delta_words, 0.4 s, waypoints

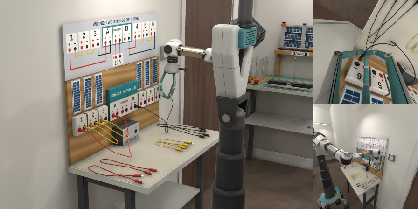R 66 662 2497, -11 99 6, -49 0 -87, 4, tips 0 -12 199, 3 3 199, -6 6 199. Base. Camera 1631, 0 27 96, 100 0 0

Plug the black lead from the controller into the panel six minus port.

R left 8 down 1 away 5 ccw 1 close 4t500508498i492494496m508494497
